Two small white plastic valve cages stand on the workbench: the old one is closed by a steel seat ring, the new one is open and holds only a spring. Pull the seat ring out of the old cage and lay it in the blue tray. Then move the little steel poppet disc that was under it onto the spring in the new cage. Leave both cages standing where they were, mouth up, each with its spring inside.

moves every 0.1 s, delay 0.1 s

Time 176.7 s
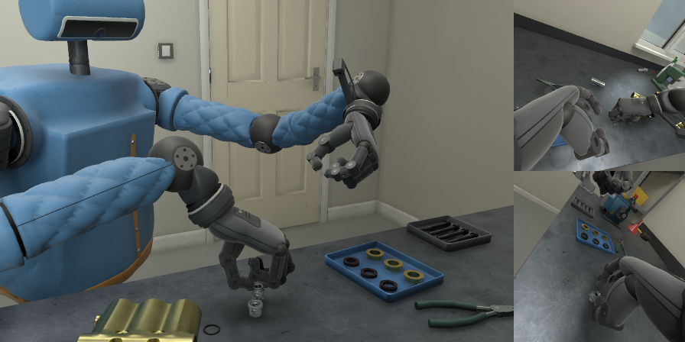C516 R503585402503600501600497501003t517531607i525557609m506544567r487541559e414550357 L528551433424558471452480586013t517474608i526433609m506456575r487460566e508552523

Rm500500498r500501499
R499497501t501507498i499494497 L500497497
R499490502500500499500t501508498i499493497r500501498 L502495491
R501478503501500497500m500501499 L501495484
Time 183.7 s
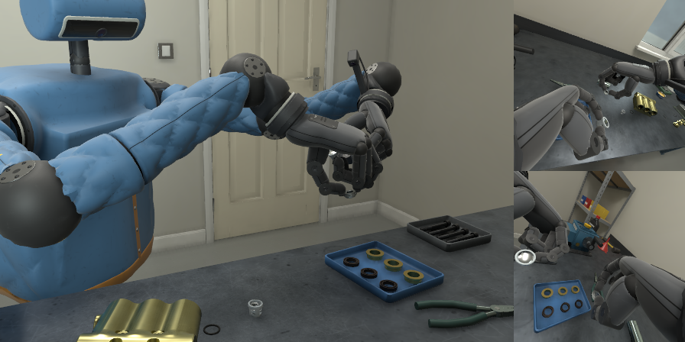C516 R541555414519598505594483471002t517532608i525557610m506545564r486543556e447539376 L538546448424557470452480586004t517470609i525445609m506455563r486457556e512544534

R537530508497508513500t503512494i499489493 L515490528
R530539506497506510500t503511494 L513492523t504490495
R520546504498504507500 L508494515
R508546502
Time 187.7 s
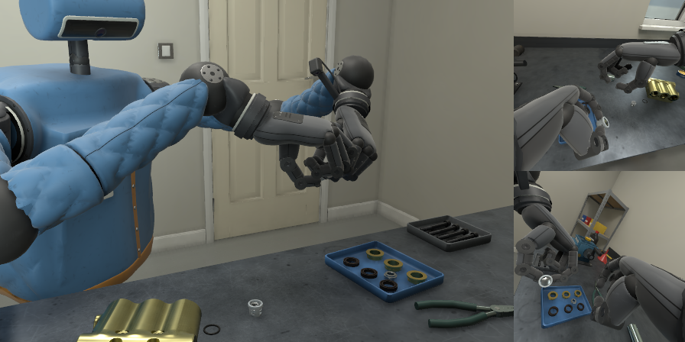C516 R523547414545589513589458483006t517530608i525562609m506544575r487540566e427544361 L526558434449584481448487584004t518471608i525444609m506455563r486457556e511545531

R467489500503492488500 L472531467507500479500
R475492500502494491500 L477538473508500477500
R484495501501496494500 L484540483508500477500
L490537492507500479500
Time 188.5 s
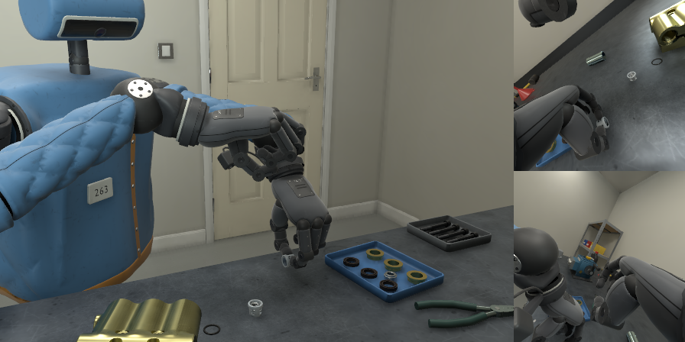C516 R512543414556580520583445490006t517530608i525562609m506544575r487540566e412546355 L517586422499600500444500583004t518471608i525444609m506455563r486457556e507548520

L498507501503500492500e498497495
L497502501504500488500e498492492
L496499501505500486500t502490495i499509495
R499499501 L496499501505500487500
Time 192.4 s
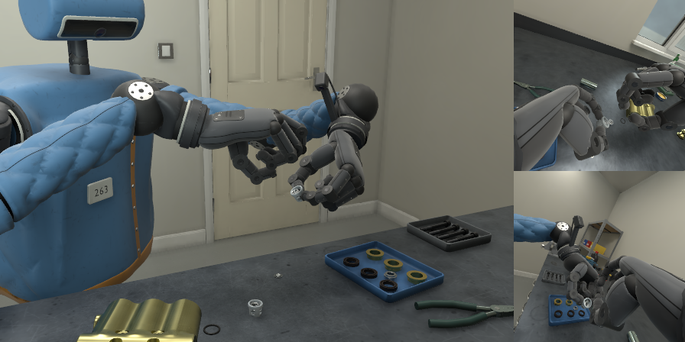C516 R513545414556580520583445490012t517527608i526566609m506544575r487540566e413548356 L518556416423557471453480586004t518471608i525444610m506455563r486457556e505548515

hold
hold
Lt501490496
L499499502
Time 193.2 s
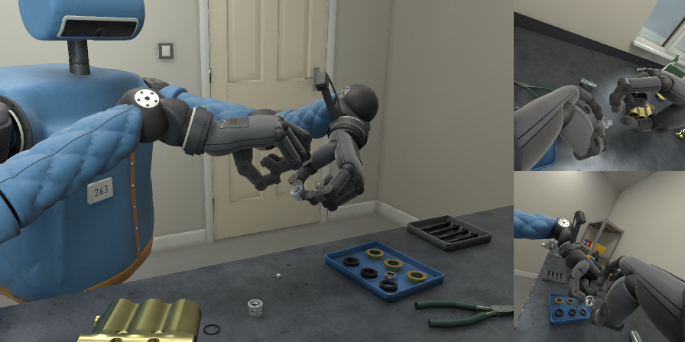C516 R514546415556581520583445490012t517527608i526566609m506544575r487540566e413548356 L518556417424558471453480586004t517470608i525444610m506455563r486457556e505548515

L500498503
hold
hold
hold
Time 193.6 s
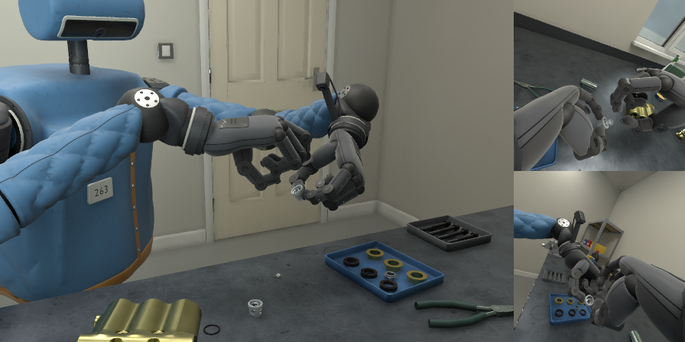C516 R514546415556581520583445490012t517527608i526566609m506544575r487540566e413548356 L519556417424558471453480586004t517470608i525444610m506455563r486457556e505548515

R502504503
R505510504
R506512504
R506510503
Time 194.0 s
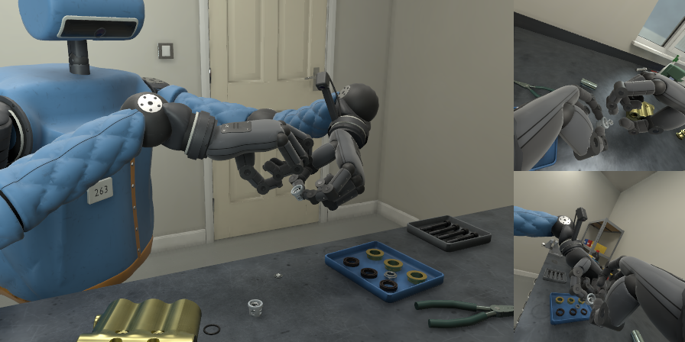C516 R516549415556581520583445490012t517527608i526566609m506544575r487540566e415550357 L519556417424558471453480586004t517470608i525444610m506455563r486457556e505548515

R504507503
R503505503
hold
hold
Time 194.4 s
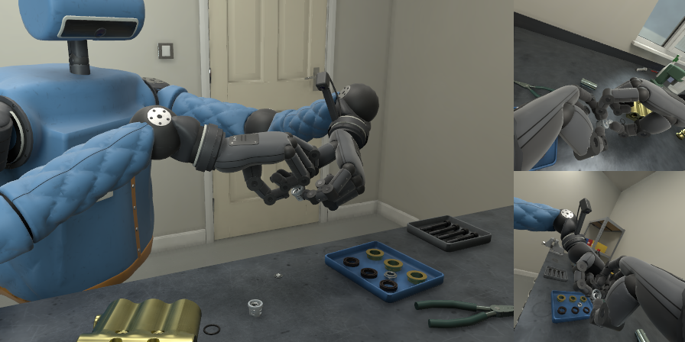C516 R518553416556581520583445490012t517527608i526566609m506544575r487540566e416552358 L519556417424558471453480586004t517470608i525444610m506455563r486457556e505548515

hold
Rt500505500i500495500
hold
Ri500495500
Ri500494500
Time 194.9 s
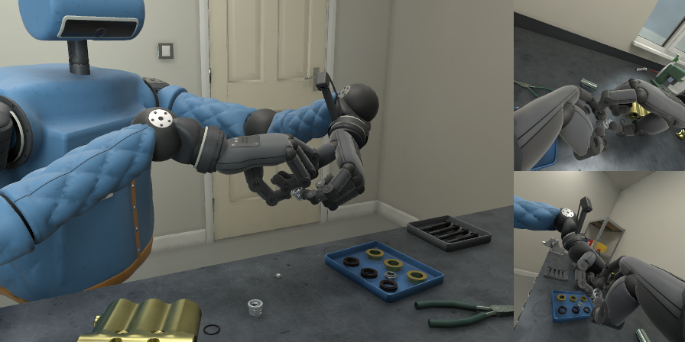C516 R518553416556581520583445490006t517530608i525562609m506544575r487540566e416552357 L519556417424558471453480586004t517470608i525444609m506455563r486457556e505548515

Rt500497500i500495500
Rt500498499i500498499
Rt501502498i500497497m500500498r500500499
Rt501504498i500496497m500500497r500500497
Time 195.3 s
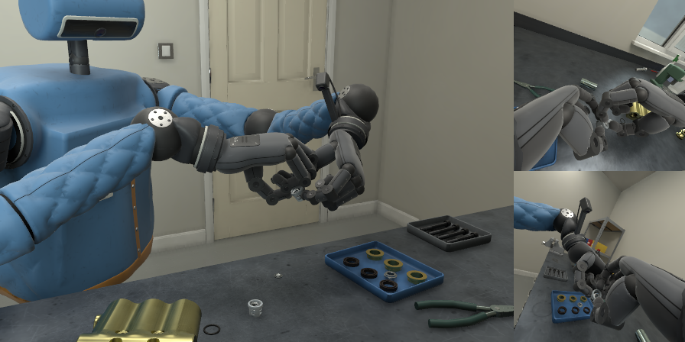C516 R518553416556580520583445490006t517529608i525559609m506544575r487540566e416552357 L519556417424558471453480586004t516470608i525444609m506455563r486457556e505548515

hold
Rt501506498i500494497m500500497r500500497
Rm500500497r500500497
Ri500493497m500500497
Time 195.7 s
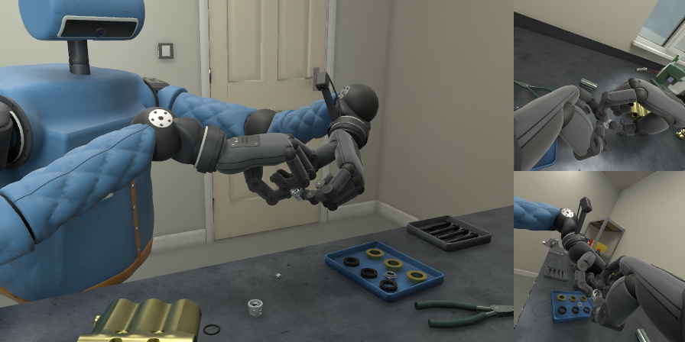C516 R518553416556581520583445490005t517529608i525559609m506544571r487540563e416552357 L519556417424558471453480586004t516470608i525444609m506455563r486457556e505548515

Rm500500497r500500497
Rt501506498m500500497
Rm500500497r500501497
Rm500500497 Lt502495498i500504498
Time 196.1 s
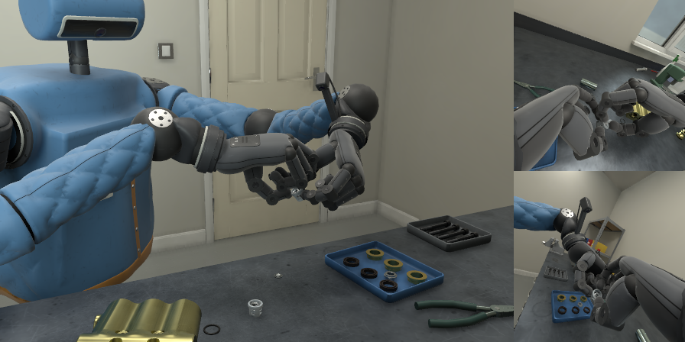C516 R518553416556580520583445490005t517530608i525559609m506544567r487540559e416552358 L519556417424558471453480586004t516470608i525445609m506455563r486457556e505548515

Rm500500497r500501498 Lt500499500i500501500
Lt500501500i500499500
Lt500502500i500498500
Rt501507497m500501499r500501499 Lt500503500i500497500
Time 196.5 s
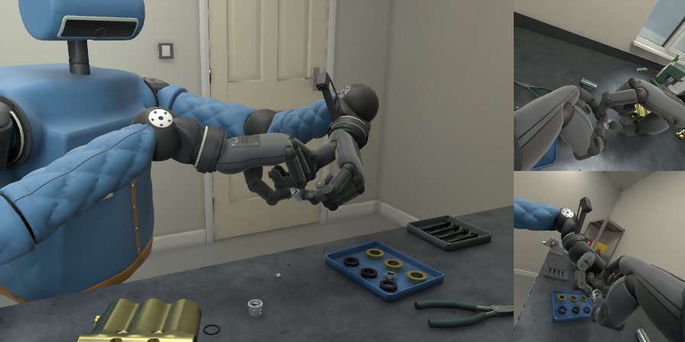C516 R518553416556581520583445490005t517529608i525559609m506544564r487541557e416552357 L519556417424558471453480586005t516471608i525444610m506455563r486457556e505548515

Lt500503500i500497500
Lt501504500i501492500m500501504r500502504
Lt501501499i501493499m500500506r500503506
Lt501498499m500500506r500502507
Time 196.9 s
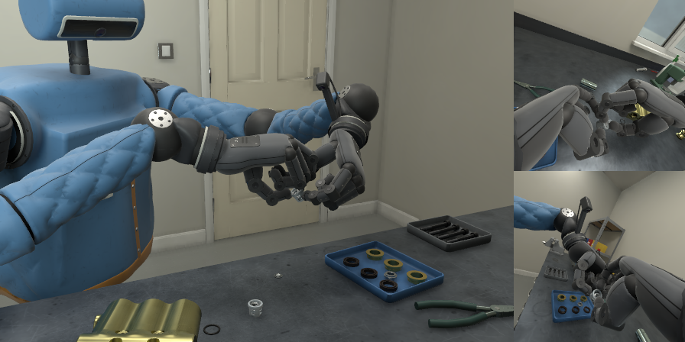C516 R517553416556581520583445490006t516529608i525559609m506545563r486542556e416552358 L519556417424558471453480586012t517475608i525438610m506456565r487458558e505548515

Lm500500506r500501506
Lm500500505r500500504
Lm500501505r500500503
R496500500 L502496504
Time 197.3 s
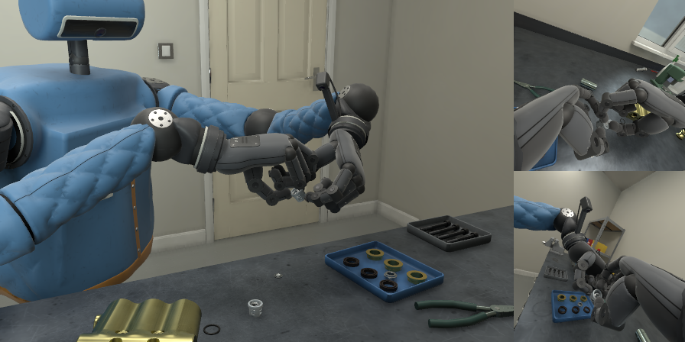C516 R517553416556581520583445490006t516529608i525559609m506545563r486542556e416552358 L519556417424558471453480586011t517473607i526435609m506456573r487460565e505548515

R489501497499500502500 L509491506
R483502491497500507500 L517484509e501476496
R479501485494499514500 L523480510e498465493
R480500482491498522500 L524480511e494464487
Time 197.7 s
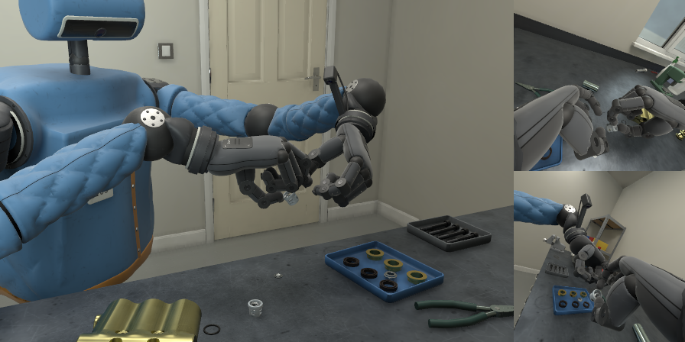C516 R512554413550585518587451491006t516529608i525559609m506545563r486542556e411548355 L524551419423558471453480586010t517473607i526435609m506457575r487460567e506539514

R484498481489498527500 L519483510e489468481
R488502484489497527500 L512489508e489476482
R491511488491497523500 L504495505e492488489
R494527491494499516500
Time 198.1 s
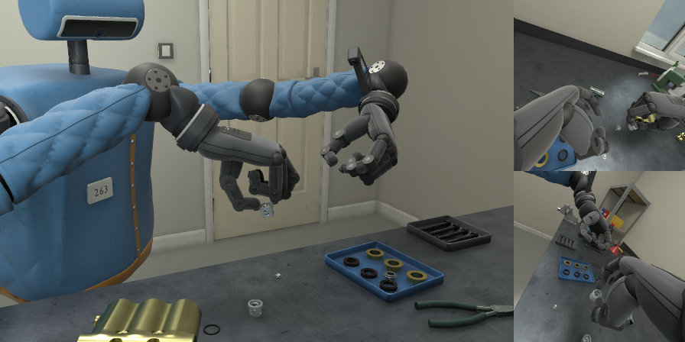C516 R505556404514599505599485500006t516529608i525559609m506545563r486542556e416539356 L532546422423558471453480586010t517473607i526435609m506457575r487460567e502529509

R497544496496500509500
R498550499
R499542501
R499531501500500500500 L497498503
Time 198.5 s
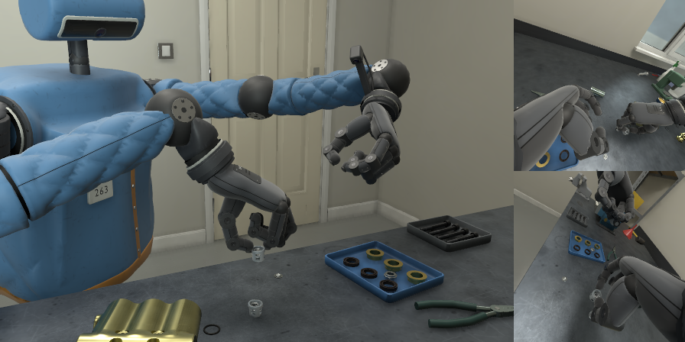C516 R503575402502600500600498501006t516529608i525559609m506545563r486542556e415546356 L532546422423558471453480586010t517473607i526435609m506457575r487460567e502529509

R499522502
R499515502
R499511501
R500506501
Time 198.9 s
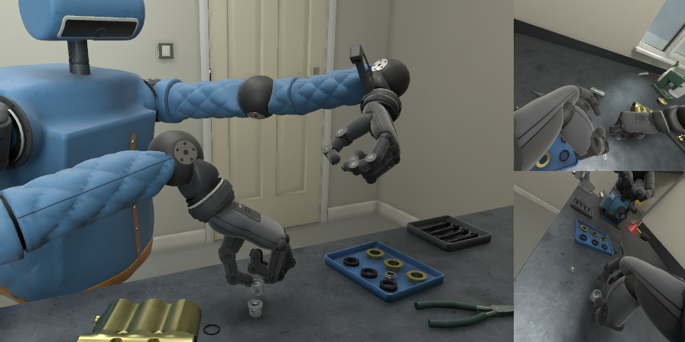C516 R503585402502600500600498501006t516529608i525559609m506545563r486542556e414549356 L532545422423558471453480586010t517473607i526435609m506457575r487460567e502529508

hold
hold
hold
hold
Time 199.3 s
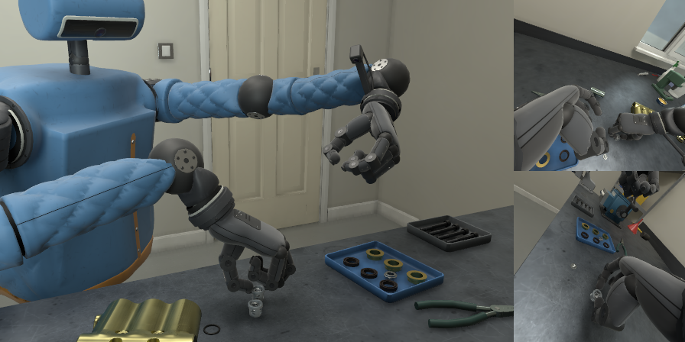C516 R503586402502600500600498501006t516530608i525559609m506545563r486542556e414549356 L532545422423558471453480586010t517473607i526435609m506457575r487460567e502529508

Rt502505498i499495498
Rt501502499i500498499
Rt500499500i500501500
Rt500498500
Rt500497500i500503500
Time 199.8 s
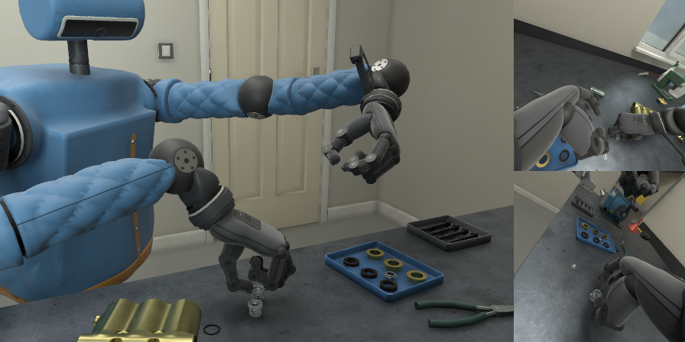C516 R503586402502600500600498501006t516529608i525559609m506545563r486542556e414549356 L532545422423558471453480586010t517473607i526435609m506457575r487460567e502529508

Rt500498500i500505500m500499503r500499503
Rt500501500i500504500m500500506r500498506
Rm500501507r500498508
R499497501t501502500m500500506
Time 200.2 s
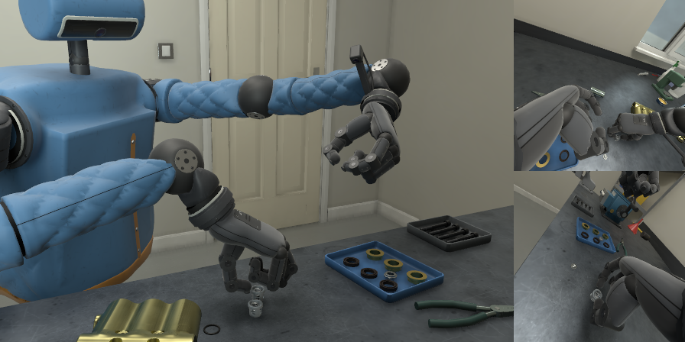C516 R503586402502600500600498501010t516528608i525564609m506544567r487541561e414549356 L532545422423558471453480586010t517473607i526435609m506457575r487460567e502529508

R499491501m500500505r500500504
R500483503m500499504
R502473508500502500500r500500502
R505468514500504499500
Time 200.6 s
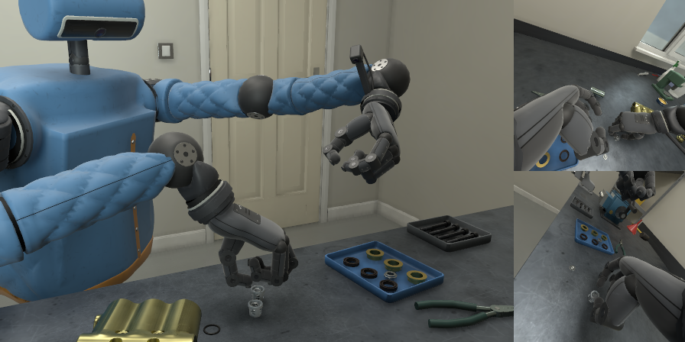C516 R503581402502600500600498500008t517529608i526564609m506544574r487540566e416547357 L532545422423558471453480586010t517473607i526435609m506457575r487460567e502529508

R512475528500509499500m500500501
R517488539500513500500
R516504535500511500500
R510516523500507499500
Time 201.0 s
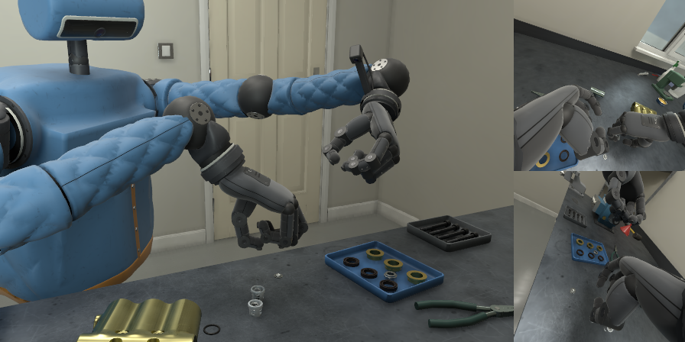C516 R509573415503600501599497486008t517529608i526564609m506544575r487540567e431546364 L532545422423558471453480586010t517473607i526435609m506457575r487460567e502529508

R503520511
R500515505500501500500
R499508502
hold
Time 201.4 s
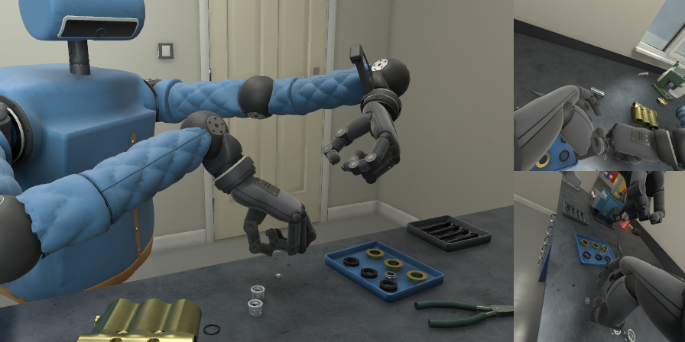C516 R511581419503600500598497482008t517529608i526564609m506544575r487540567e433549366 L532545422424558471453480586010t517473607i526435609m506457575r487460567e502529509

hold
hold
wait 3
R499507502
R499515502
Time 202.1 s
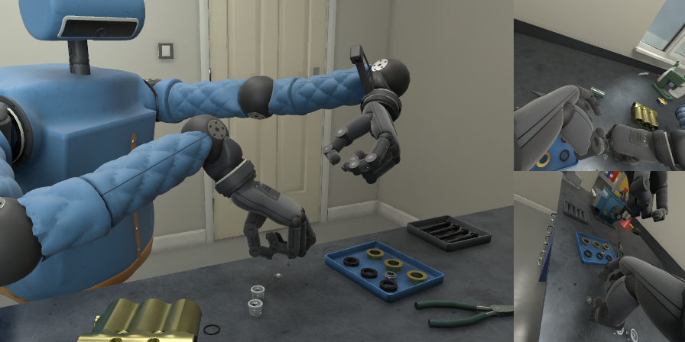C516 R511582419503600500598497482008t517529608i526564609m506544575r487540567e433550366 L532545422423558471453480586010t517473607i526435609m506457575r487460567e502529509

R499517501
R499514501
R499510501
R499507501 L497499503
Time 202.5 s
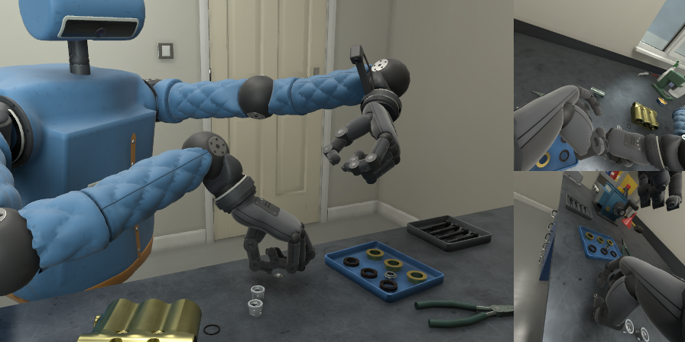C516 R511589419503600500598497482008t517529608i526564609m506544575r487540567e432553366 L532545422423558471453480586010t517473607i526435609m506457575r487460567e502529508

R500503501
hold
hold
Rt500502501i500497500
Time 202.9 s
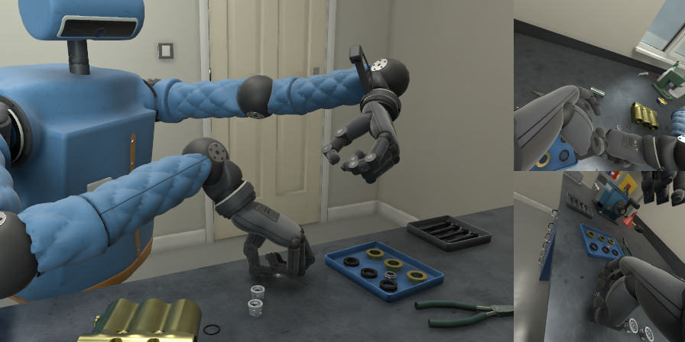C516 R511590419503600501598497482008t517529607i525564609m506544575r487540567e432553366 L532545422423558471453480586010t517473607i526435609m506457575r487460567e502529508

Rt500504501i500495500
hold
Ri500495500
Ri500495500
R499502501t500502501i500495500
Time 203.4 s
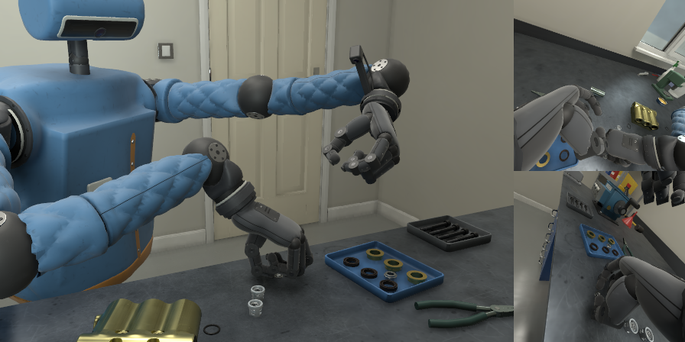C516 R511590419503600501598497482002t517533607i525558609m506544575r487540567e432553366 L532546422423558471453480586010t517473607i526435609m506457575r487460567e502529508

Rt500499501i500497500
Rt500500499i500498498m500500499r500500499
Rt500501499i500498498m500500497r500500497
Rt500503499i499496498
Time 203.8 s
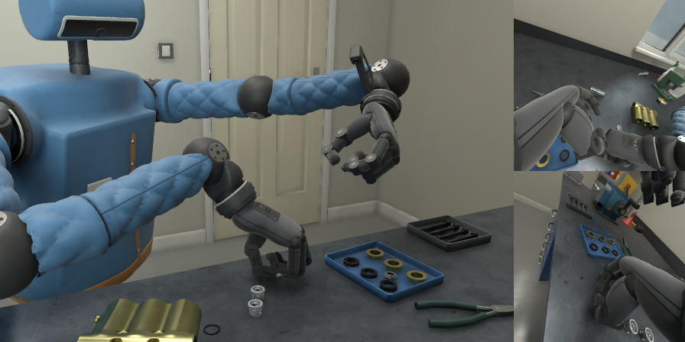C516 R511590419503600501598497482001t517532607i525556609m506544574r487540566e432553366 L532546422423558471453480586010t517473607i526435609m506457575r487460567e502529508

Rm500500497r500500497
Rm500500497r500500497
R498502501499500500500
Rm500500497r500501498
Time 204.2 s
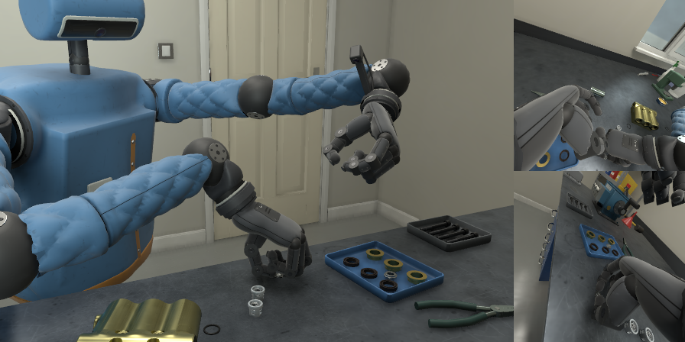C516 R511590419504600500598496482001t517532607i525556609m506544570r487540562e432553366 L532545422423558471453480586010t517473607i526435609m506457575r487460567e502529508

hold
R498501501
R498496501
R498490501m500500499r500501499
R499479499
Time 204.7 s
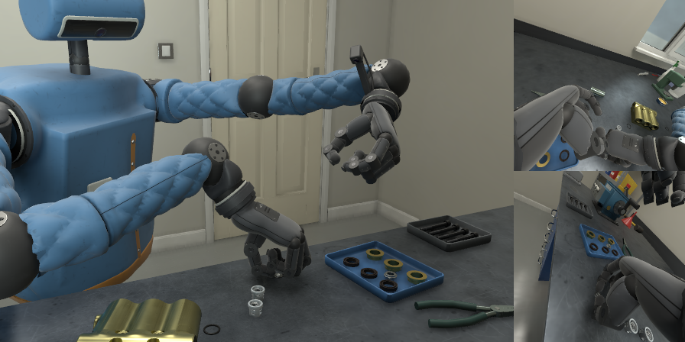C516 R511589419503600500598497482001t517532607i525555609m506544568r487541561e432553366 L532546422423558471453480586010t517473607i526435609m506457575r487460567e502529508

R498471495500501500500
R494463485500502501500
R489460473500504501500
R485470458500505501500
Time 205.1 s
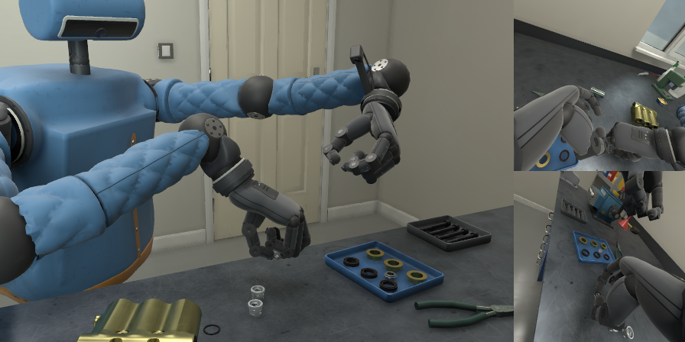C516 R509576414503600500598497479001t517532607i525555609m506544567r487542560e429545362 L533545422423558471453480586010t517473607i526435609m506457575r487460567e502529508

R482487451500506502500
R485504458500506502500
R490515471500504502500
R494518485
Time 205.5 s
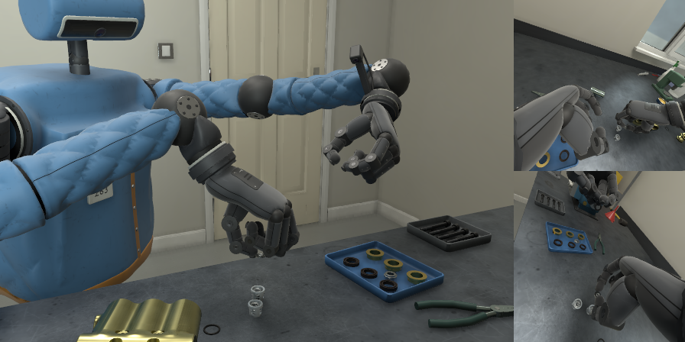C516 R503573395501600500596499471001t517532607i525555609m506544567r487542560e416544356 L532545422424558471453480586010t517473607i526435609m506457575r487460567e502529508

R497515495
R499509500
hold
hold
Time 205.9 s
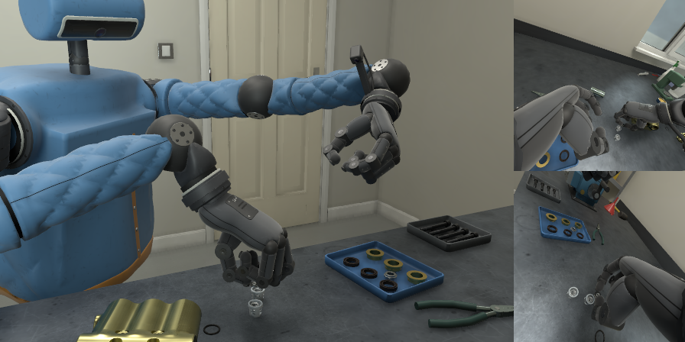C516 R502579392500600500596500471001t517532607i525555609m506544567r487542560e414546356 L532546422423558471453480586010t517473607i526435609m506457575r487460567e502529508

hold
hold
hold
R499498502
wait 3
R500506501
R500513500
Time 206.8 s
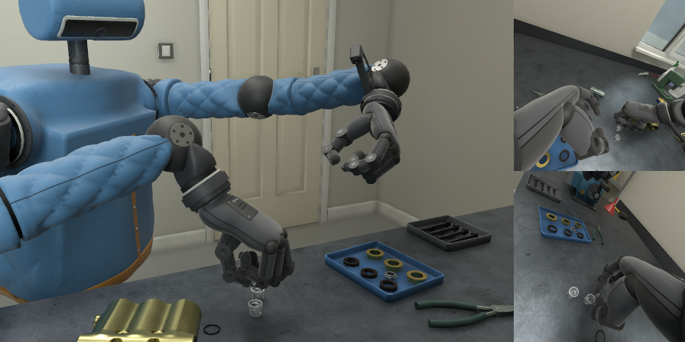C516 R502579392500600500596500471001t517532607i525555609m506544567r487542560e414546356 L532545422423558471453480586010t517473607i526435609m506457575r487460567e502529508

R499514500
R499509501
R499504502
hold
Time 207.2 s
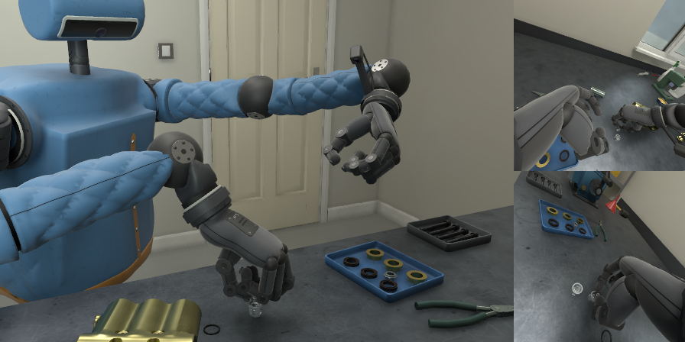C516 R502585392500600500596500471001t517532607i525555609m506544567r487542560e413548356 L532546422423558471453480586010t517473607i526435609m506457575r487460567e502529508

hold
R500500501
hold
R500500501
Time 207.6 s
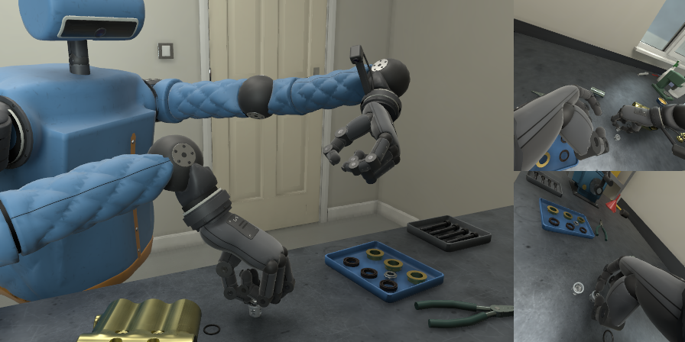C516 R502585392500600500596500471001t517532607i525555609m506544567r487542560e413548356 L532546422423558471453480586010t517473607i526435609m506457575r487460567e502529508

hold
hold
hold
hold
hold
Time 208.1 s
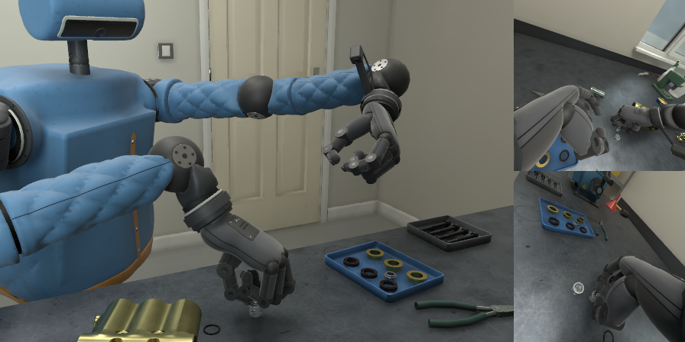C516 R502585392500600500596500471001t517532607i525555609m506544567r487542560e414549356 L532546422423558471453480586010t517473607i526435609m506457575r487460567e502529508

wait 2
Rt501502499i500499499
Rt501500500i500499500
Rt500499500i500501500
Rt499498500i500502500
Rt499497500i500503500
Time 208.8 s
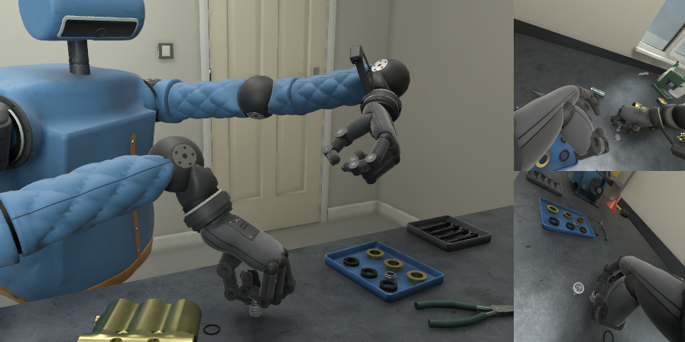C516 R502585392500600500596500471002t517531607i525556609m506544567r487542560e414549356 L532546422423558471453480586010t517473607i526435609m506457575r487460567e502529508

hold
Rt500498500
hold
hold
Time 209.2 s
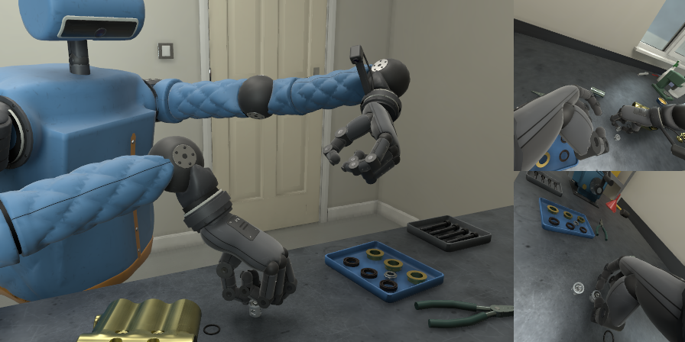C516 R502585392500600500596500471006t517529607i525558609m506544567r487542560e414549356 L532546422423558471453480586010t517473607i526435609m506457575r487460567e502529508

Rt500501500
R498494502t500502500
R498487502
R498476502500500498500t500502500i500503500m500500503r500499502
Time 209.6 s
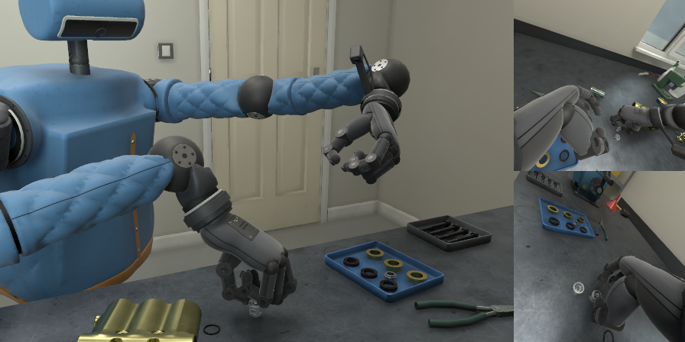C516 R502584392500600500596500471005t517530607i525558609m506544567r487542560e414548356 L532546422423558471453480586010t517473607i526435609m506457575r487460567e502529508

R496466502501500496500m500500505r500499504
R490455504504500492500i500502500m500500506r500499505
R484446506507498487500r500499504
R478446508509497482500m500500503r500499503
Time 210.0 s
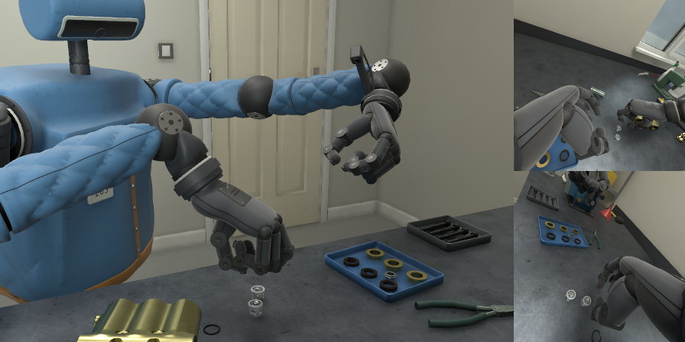C516 R500568393509599504595493471004t517531607i525561609m506544573r487541564e408542354 L533546422423558471453480586010t517473607i526435609m506457575r487460567e502529508

R475454509511497479500
R477466509510498480500r500500501
R482476507508498484500
R488485506506498489500
